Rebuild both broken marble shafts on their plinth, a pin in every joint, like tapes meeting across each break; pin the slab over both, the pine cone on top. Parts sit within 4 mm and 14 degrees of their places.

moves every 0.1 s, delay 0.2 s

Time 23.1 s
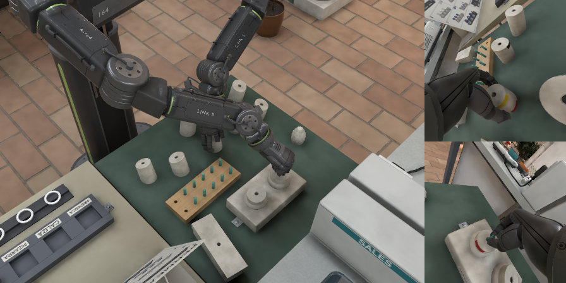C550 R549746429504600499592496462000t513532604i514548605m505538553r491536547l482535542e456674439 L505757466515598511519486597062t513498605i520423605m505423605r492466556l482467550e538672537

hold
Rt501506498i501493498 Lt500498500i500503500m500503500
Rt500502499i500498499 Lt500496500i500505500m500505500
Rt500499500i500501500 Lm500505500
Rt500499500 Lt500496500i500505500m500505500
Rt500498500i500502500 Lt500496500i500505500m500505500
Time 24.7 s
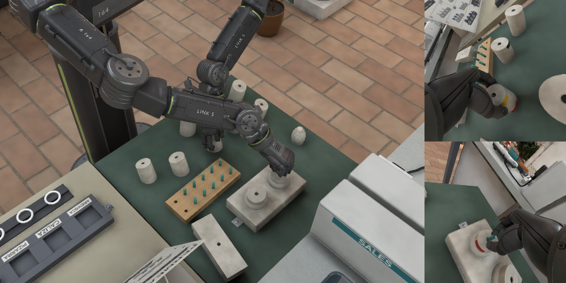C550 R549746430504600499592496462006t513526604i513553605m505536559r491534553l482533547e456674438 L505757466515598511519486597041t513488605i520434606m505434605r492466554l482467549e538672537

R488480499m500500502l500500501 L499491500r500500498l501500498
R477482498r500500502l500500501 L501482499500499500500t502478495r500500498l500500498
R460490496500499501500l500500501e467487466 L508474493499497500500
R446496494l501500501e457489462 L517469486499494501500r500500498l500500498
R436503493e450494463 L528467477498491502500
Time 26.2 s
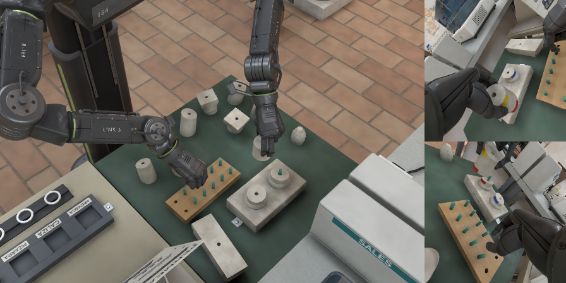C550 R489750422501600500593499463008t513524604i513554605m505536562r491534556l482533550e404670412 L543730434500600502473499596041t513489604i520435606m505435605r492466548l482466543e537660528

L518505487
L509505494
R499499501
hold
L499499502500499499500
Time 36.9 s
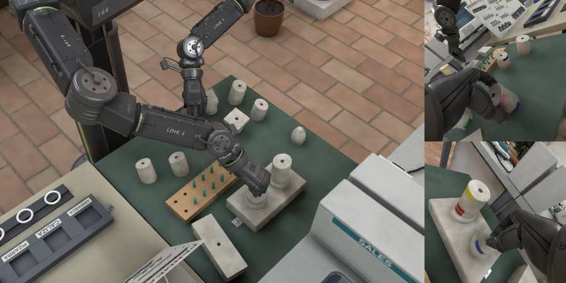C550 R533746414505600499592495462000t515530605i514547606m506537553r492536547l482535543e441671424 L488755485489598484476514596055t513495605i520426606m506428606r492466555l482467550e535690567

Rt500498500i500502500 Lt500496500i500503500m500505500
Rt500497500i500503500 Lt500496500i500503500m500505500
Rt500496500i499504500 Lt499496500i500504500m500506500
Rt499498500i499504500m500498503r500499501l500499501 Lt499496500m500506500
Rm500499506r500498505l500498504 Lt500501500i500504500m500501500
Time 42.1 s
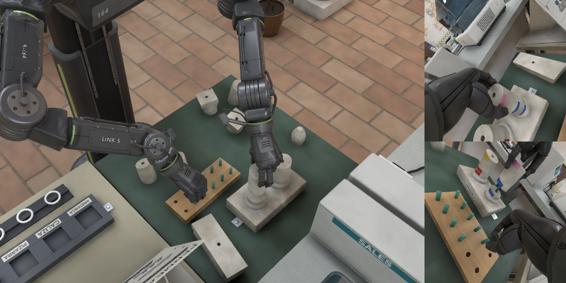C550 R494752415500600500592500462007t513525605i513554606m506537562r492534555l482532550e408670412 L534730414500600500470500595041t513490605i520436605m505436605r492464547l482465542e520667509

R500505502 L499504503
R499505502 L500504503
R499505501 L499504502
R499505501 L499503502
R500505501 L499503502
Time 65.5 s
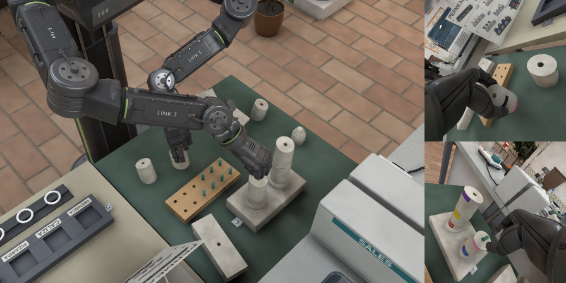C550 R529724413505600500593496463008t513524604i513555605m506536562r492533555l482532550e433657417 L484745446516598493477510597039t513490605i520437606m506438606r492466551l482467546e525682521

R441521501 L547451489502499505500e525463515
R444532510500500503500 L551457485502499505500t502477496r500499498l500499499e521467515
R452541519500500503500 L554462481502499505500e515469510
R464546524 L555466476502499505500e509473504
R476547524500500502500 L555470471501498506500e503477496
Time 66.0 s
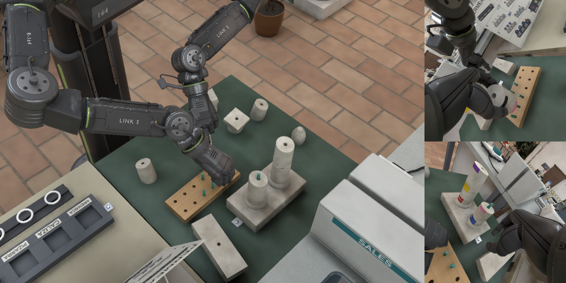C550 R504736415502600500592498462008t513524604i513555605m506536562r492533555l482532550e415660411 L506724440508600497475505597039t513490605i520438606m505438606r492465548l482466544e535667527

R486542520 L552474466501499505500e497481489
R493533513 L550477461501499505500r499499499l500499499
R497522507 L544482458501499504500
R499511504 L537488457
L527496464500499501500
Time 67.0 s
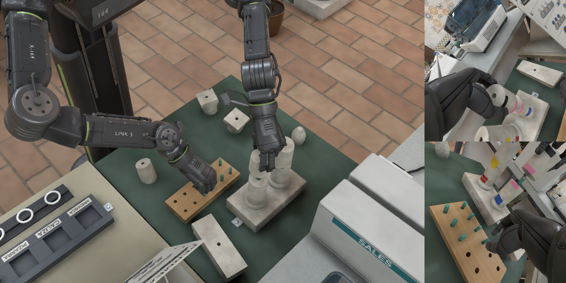C550 R499752421500600500592500462008t513524604i513555605m506536562r492533555l482532550e413671413 L534715414499600501473499596039t513490605i520438606m505438606r491465547l482465543e524661511

hold
hold
R500500501 L499499502499500500500
R500501500 L499500503498499499500
R500502500 L499502503
R500503501 L499504503
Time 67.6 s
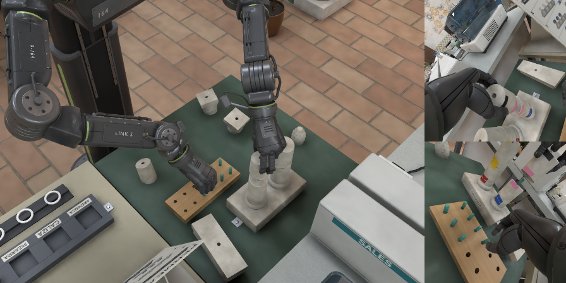C550 R499752421500600500592500462008t513524604i513555605m506536562r492533555l482532550e413671413 L534716413500600499472501596039t513490605i520438606m505438606r491465547l482465543e524662511

R500505502 L499504502
R499505501 L499505502
R499505501 L499505502t500477495r500499500
R499505501 L500505502
R500505502 L500505502
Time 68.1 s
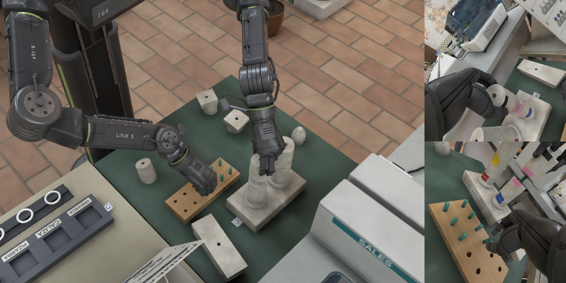C550 R499754420500600500592500462008t513524604i513555605m506536562r492533555l482532550e414673414 L533719414501600499472501596039t513490605i520438606m505438606r491464547l482465543e524663511

R500505502 L499505502
R500504502 L499505502
L499505502
L499505502
L499505502
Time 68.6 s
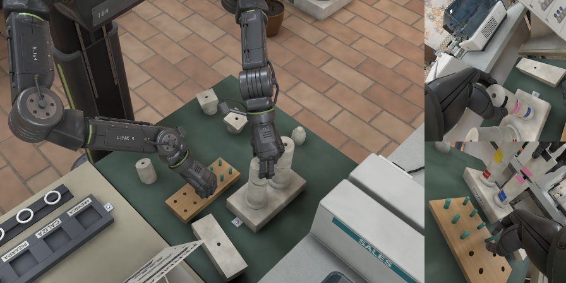C550 R499757421500600500592500462008t513524604i513555605m506536562r492533555l482532550e414674414 L533722413500600499472501596039t512490604i520438606m505438606r491464547l482465543e523665511

L499503502
hold
Lt502477496
hold
hold
Rt500504500i501496500 L499500502t501488499i499506499m500506498
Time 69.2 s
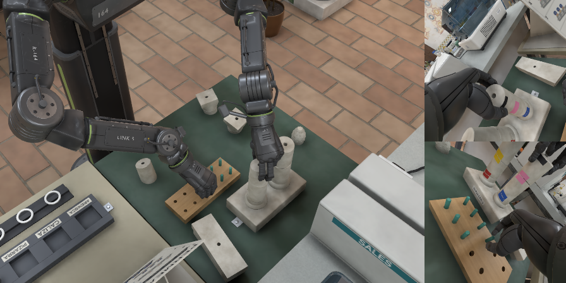C550 R499757421500600500592500462008t513524604i513555605m506536562r492533555l482532550e414674414 L533723413501600499472501596039t512490604i520438606m505438606r491464547l482465543e522666511

Lt499500500i500501500m500501500
Ri500495500 Lt500501500i500499500m500499500
Rt500503500i500495500 Lt500501500i500498500m500498500
Rt500503500i500496500 Lt500501500i500498500m500498500
Rt500503500i501495500 L500500502t500502500i500497500m500497500
Rt500504500 Lt501507500i500491500m500490500r500502502l500501503
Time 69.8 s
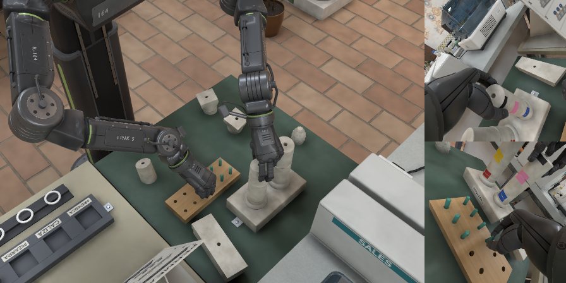C550 R499757421500600500592500462000t513529604i513548606m506536562r492533555l482532550e414674414 L533723413501600499472501596045t512493604i520435606m505435606r491464547l482465543e522666510

Rt500503499i501496498 Li500490500m500490500r500501503
Rt500507497i501492496m500500498r500500498l501501498 Lt501503500r500502506l501502505
Rt500508497i501491496m500500497 Ll500500503
Rt501509497r500500497 L499494502t500498500r500500503
Ri501492498m500500497l500500498 L499486502r500500502l500500501
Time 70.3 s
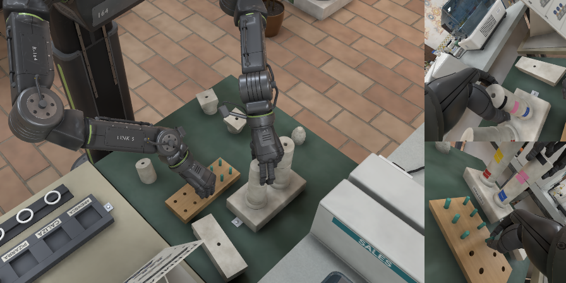C550 R499757421500600500592500462000t513530604i514546605m506536560r492534553l482533548e414674414 L533724413500600499472501596060t513498604i520425606m505425606r491466553l482466548e522666510

Rm500500497r500500498 L499476503r500500502l500500501e505486502
Rr500500498l500500498 L499468505e508481503
Rm500500497r500500498l500500498 L496468513l500500501
L490473525500501500500
R500495501m500500497r500500498l500501498 L483482538
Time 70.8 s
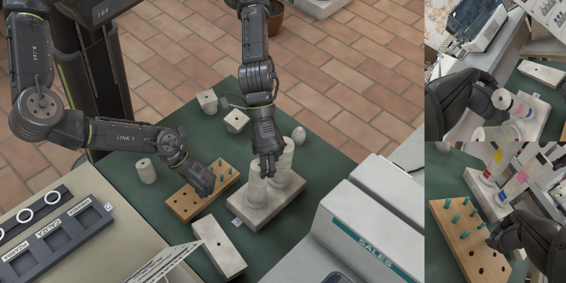C550 R499757421500600500592500462000t513530604i514546606m506536556r492533550l482533546e414674414 L533713415501600499472502596059t513496604i520425606m505425606r491466555l481466549e526660513

R500488501 L476492548
R500477502 L470501552501501500500e525495537
R499467503m500501499r499501499l500501499 L466508553501502501500e521499536
R503456504 L462513551501502501500e516503531
R509446505 L460516549502502501500
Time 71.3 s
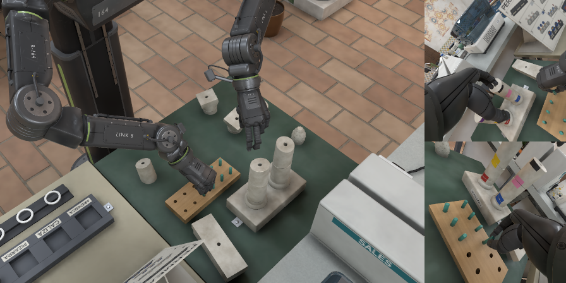C550 R499750421500600500592500462000t513530604i514546606m506537554r492534549l482535544e413671413 L523711433502600498473502596059t513496604i520425606m505425606r491466555l481466549e538656529

R518440507e509468495 L457518546502502501500
R527439508500500500500r500501499l500500499e518468498 L456520543501502501500
R536443509499499499500e528470502 L454521540501502501500
R543447510 L452523538501502501500
R548452510 L451524535
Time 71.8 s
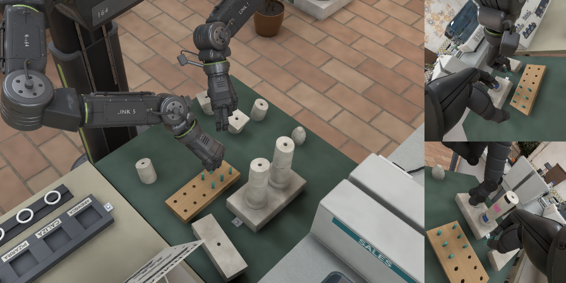C550 R510724424501600499593499462000t513530604i514546606m506537553r491535547l482535543e417658411 L503720454501600499476501597059t513496604i520425606m505425606r491466555l481466549e541661538

R552456510500500499500 L450525531
R556461510 L452526526501501500500e488527489
R559467510499500498500 L457525521e487524487
R559476510 L465523515500501500500
R556487509 L476520510500501501500
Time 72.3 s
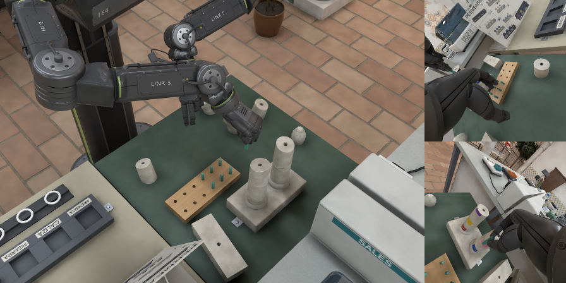C550 R534707427502600499593498463000t513530604i514546606m506537553r491535547l482535543e436650418 L483731466501600500477500597059t513496604i520425606m505425606r491466555l481466549e537673535

R545498507 L486515506
R530508504
R516511502
hold
R501504500
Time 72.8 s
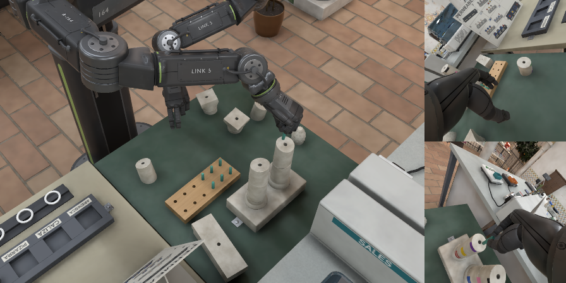C550 R550707430502600499593498463000t513530604i514546606m506537553r491535547l482535543e452652429 L478736468500600500478500598059t513496604i520425606m505425606r491466555l481466549e534678533

hold
hold
hold
hold
hold
R498499500 L499500500
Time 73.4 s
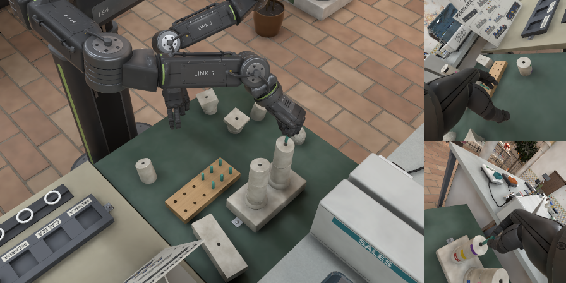C550 R550708429503600498593497462000t513530604i514546606m506537553r491535547l482535543e453653429 L478736468500600500478500598059t513496604i520425606m505425606r491466555l481466549e534678533

hold
Rt502508498r500501499
hold
hold
R498500501500500499500
R498501502500500497500
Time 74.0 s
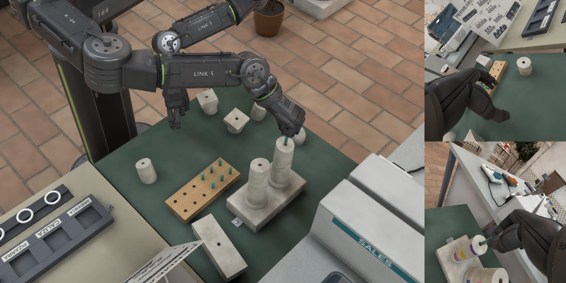C550 R550708429503600498593497462000t514530604i514546606m506537553r492536547l482535543e452653429 L478736468500600500478500598059t513496604i520425606m505425606r491466555l481466549e534678533

R497503502499500496500
R498504502
R498505502
R499506501
R499506501
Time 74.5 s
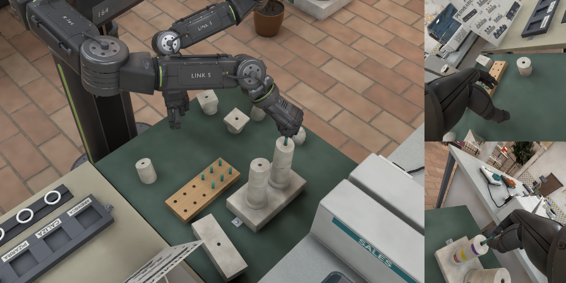C550 R550710430507600498592493463000t514530604i514546606m506537553r492536547l482535543e451654428 L478736468500600500478500598059t513496604i520425606m505425606r491466555l481466549e534678533

R499506501e501501502
R499506501
R499505501
R499505501
R499506501
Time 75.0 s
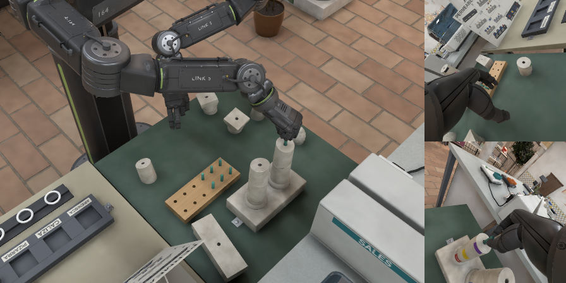C550 R550713430507600498592493462000t514530604i514546606m506537553r492536547l482535543e451655428 L478736468500600500478500598059t513496604i520425606m505425606r491466555l481466549e534678533

R499506501
R499506501
R499504501
hold
hold
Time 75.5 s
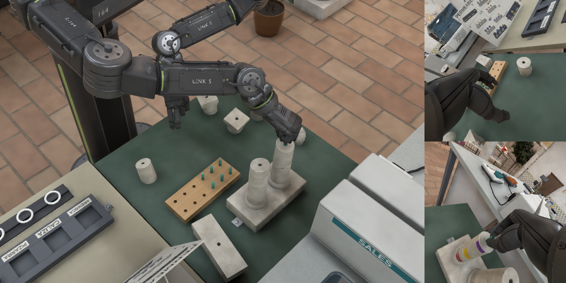C550 R550715430507600498592493463000t514530604i514546606m506537553r492536547l482535543e452656429 L478736468500600500478500598059t513496604i520425606m505425606r491466555l481466549e534678533

hold
R499500500t500504499i501496499
Rt500499500i500499500
Ri500501500
Rt500498500i500501500
Rt500498500i500502500
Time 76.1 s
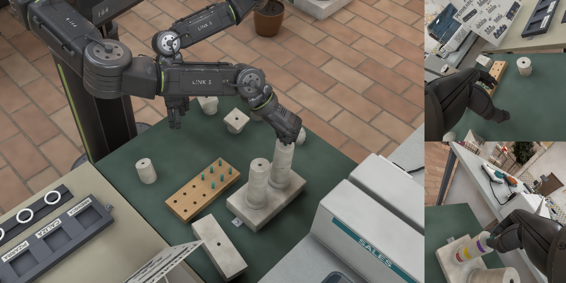C550 R550715429507600498592493462001t513529604i513547606m506537553r492536547l482535543e452657429 L478736468500600500478500598059t513496604i520425606m505425606r491466555l481466549e534678533

Rt500497500i499503500
Rt500497500i499504500
Rt500499500i499504500m500500502r500499503l500499503
Rm500499506
Rm500499504r500498506l501498505
Rt499500500r500499503l500500503
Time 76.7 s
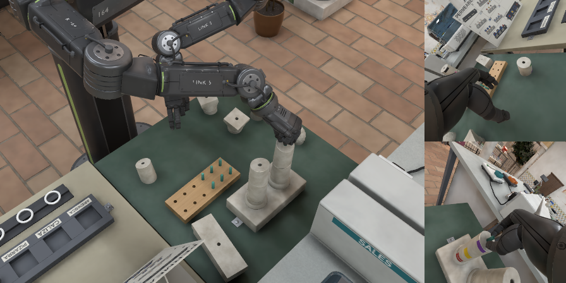C550 R550715429507600498592493462006t513526604i513552606m506537554r492535548l481535544e452657429 L478736468500600500478500598059t513496604i520425606m505425606r491466555l481466549e534678533

Rm499499503l500500503
R498494501t499498500i500501499r500500502l500500501 L496501497500500499500
R498485501l500500501 L491503491499500498500
R492479501t500499500m500500502 L483506481498500497500
R482479500501500500500i500501500r500500502l501500501 L474510472497500495500e474511467
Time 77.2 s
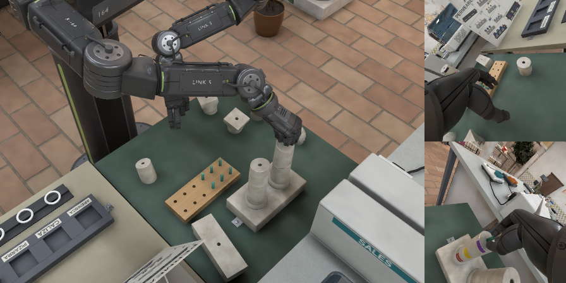C550 R550714429507600498592493462007t512525604i513553605m505535560r492534553l482534548e451656428 L477736466501600500478500598059t513496604i520425606m505425606r491466555l481466549e533679532

R468488499m500501501 L467513464495500493500e464513459
R454503497501500501500m500501501 L462516459494500491500e456515457
R446520497501500502500r500500501l500499501 L462517459493500491500e453520464
R444533497501501503500 L466516462494500492500e453527476
R447543498501500504500 L474515470495500494500e459531489
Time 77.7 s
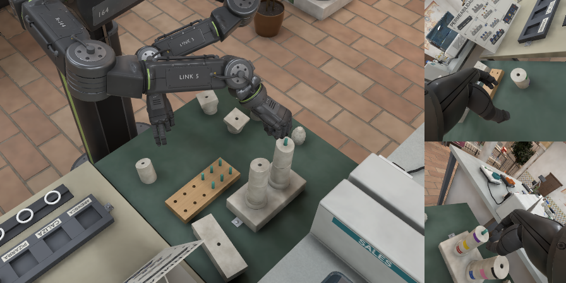C550 R538710429507600498592493462008t512525604i513554605m505536562r492534555l482534549e439653419 L466741453510599495478507597059t513496604i520425606m505425606r491466555l481466549e518685516

R451548499501500504500 L483514479e469529499
R455553500502500503500 L490511488498500498500e480521503
R459556500502500503500 Le490512503
R464556500
R470553500501500502500e486525501
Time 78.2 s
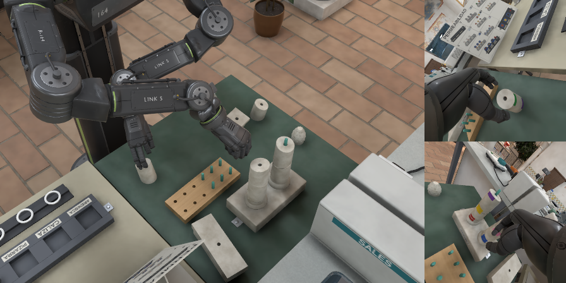C550 R515732427502600500592498462008t512525604i513554605m505536562r492534556l482533550e425662414 L457748441517598490479513597059t513496604i520425606m505425606r491466555l481466549e505695513

R478545501e492521503
R485535501500500501500
R492523501
R496512501
hold
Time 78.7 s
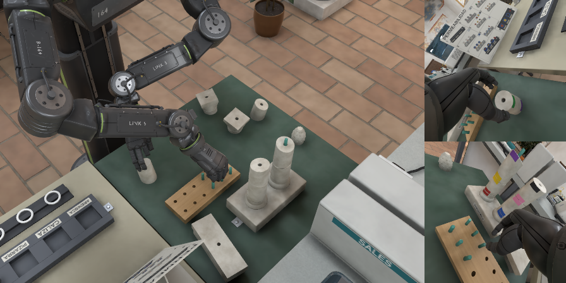C550 R505751427500600501592500462008t512525604i513554605m505536562r492534556l482533550e420671415 L456748441517598490479514597059t513496604i520425606m505425606r491466555l481466549e505696514

hold
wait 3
R501498502
hold
hold
hold
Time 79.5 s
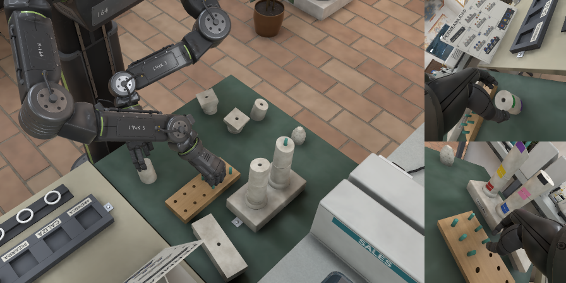C550 R505752427500600501592500462008t512525604i513554605m505536562r492534556l482533550e420672415 L456748441517598490479514597059t513496604i520425606m505425606r491466555l481466549e505696514

hold
L501505501
L502511501e497509507
L503515501499501500500e496513510
L503515500e496514511
L503513500e496512509
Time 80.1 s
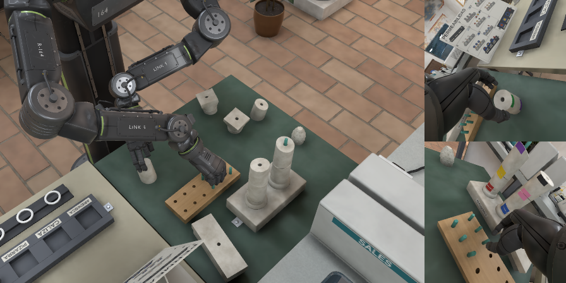C550 R505752427500600501592500462008t512525604i513554605m505536562r492534556l482533550e420672415 L457750441517598490479514597059t513496604i520425606m505425606r491466555l481466549e504698515

L502511500500500501500e495511508
L501509500e495510508
L501508501e495509507
Le496506505
hold
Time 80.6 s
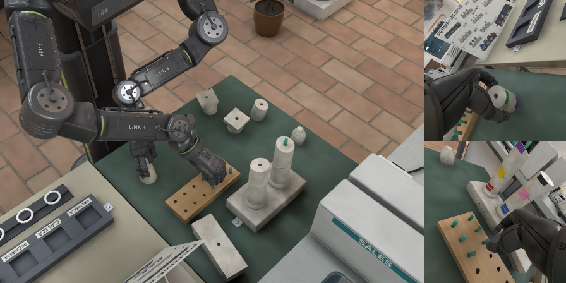C550 R505752427500600501592500462008t512525604i513554605m505536562r492534556l482533550e420672415 L458756441516598489480514597059t513496604i520425606m505425606r491466555l481466549e502703519

L500500501
hold
hold
Lt500497500i500501500m500503500l501501501
Lt500495500i500504500m500505500
Lt500495500
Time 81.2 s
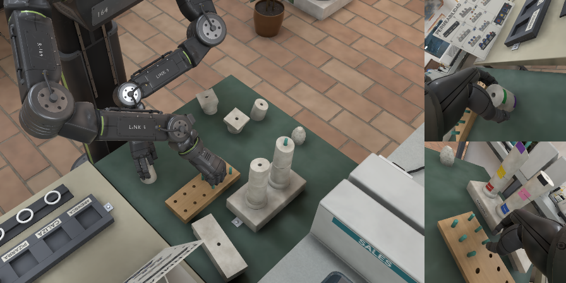C550 R505752427500600501592500462008t512525604i513554605m505536562r492534556l482533550e420672415 L458757441516598489480514597057t513495604i520425606m505426606r491466555l482467550e501704520

Lt500495500i500504500m500505500
Lt500495500i500504500m500505500
Lt500495500i500504500m500506500
Lt500496500i500504500m500506500
Lt500496500i500505500m500506500
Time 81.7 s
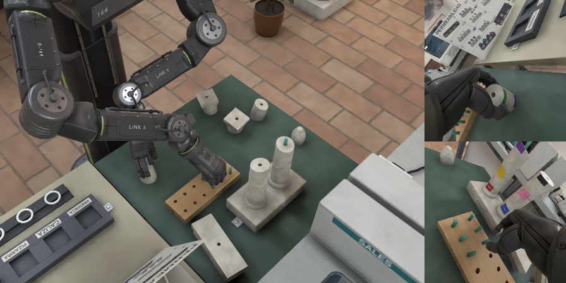C550 R505752427500600501592500462008t512525604i513554605m505536562r492534556l482533550e420672415 L458757441516598489480514597043t513489604i520431606m505434606r491466555l482467550e501704520

Lt500501500i500505500m500501500
Li500505500m500500499
Lt500496500i500502500m500504499
Lt501487498i499504499m500508498r500500498l500500498
R500498500t500499500 L500498501t501482498i499506499m500509498
R501493494 L500490501i499507499r500500497l501500498e501503503
R500486486500499500500 L502480502i499508499m500509498l501499498e503503504
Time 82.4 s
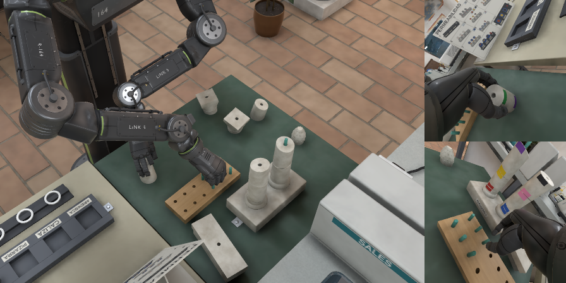C550 R505752427500600501592500462008t512525604i513554605m505536562r492534556l482533550e420672415 L458757441516598489480514597039t513488604i520436606m505436606r492466554l482467549e501704520

R494475478500498500500 L511469503500501500500t501484497r500500498e515494503
R486465474499496500500 L521460505500503500500r500500498l500500498e527484503
R473459477499496500500 L532455505501504501500t501482496i499508498m500510497r500500498l500500498e537477506
R462459484499495500500 L540453505502505502500t501480495i499510498m500511496r500500498e542474510
R457464494500495500500 L546453504502506502500t501478495m500512496r500500498l500500498e543471513
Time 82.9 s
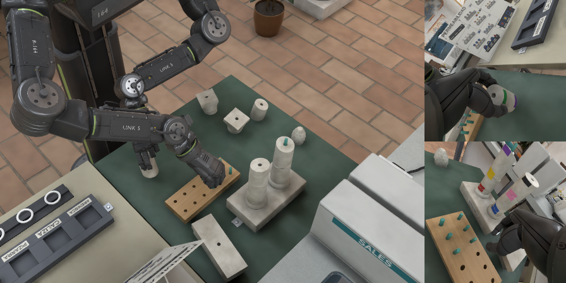C550 R503743419500600500594500465009t512524604i513554605m505536562r492534556l482533550e413663411 L462746441516598489482514597038t513487605i520436606m505437606r492466551l482467546e509700522

R458472502 L550454502502507502500i499510498r500499498e542468515
R465483506500497501500 L552456500502508502500l500499498e540466516
R475492507 L554458499503508502500r500499498e537464516
R486498505 L554460497503508503500
L555461496503508503500
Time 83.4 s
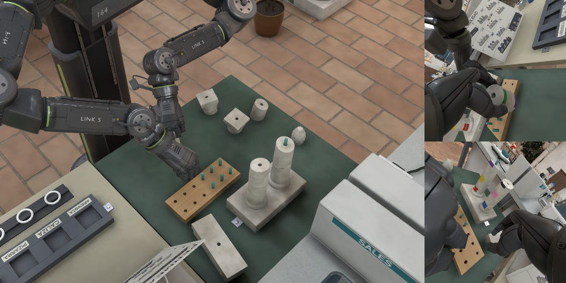C550 R485730417501600499595499470009t512524604i513554605m505536562r492534556l482533550e395655409 L485725442511599492492509599037t513487605i520437605m505437605r492465548l482466543e527687528

L555463495502508503500
L556464494502509503500r500499499l500499500
L557465493502509503500
L558466491502508503500
L558469490502507502500
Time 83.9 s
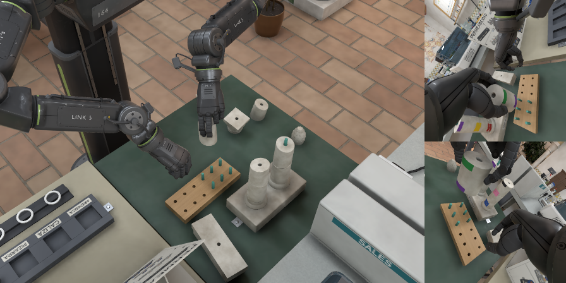C550 R484730418500600500596500470009t512524604i513554605m505536562r492534556l482533550e394655409 L509710439505600495505505600037t513487605i520437605m505437605r492465547l482465543e537673534

L558471489502507502500
L559474488501506502500
L558478488501506502500
L555486488501504501500
L547494488501503500500
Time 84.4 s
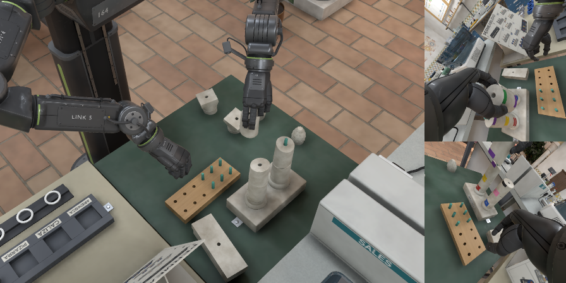C550 R484730418500600500596500470009t512524604i513554605m505536562r492534556l482533550e394655409 L535699433501600498515502599037t513487605i520437605m505437605r492464547l482465543e538664531

L533503492
L520509495
L509508499
hold
hold
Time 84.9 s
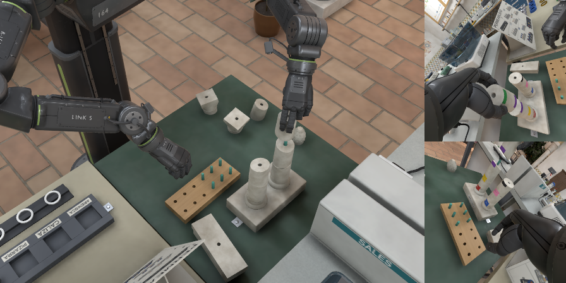C550 R484730417500600500596500470009t512524604i513554605m505536562r492534556l482533550e394655409 L549699429500600499518501598037t513487605i520437605m505437605r492464547l482465543e534662523

hold
hold
L499499502t500478495
hold
L499499503
hold
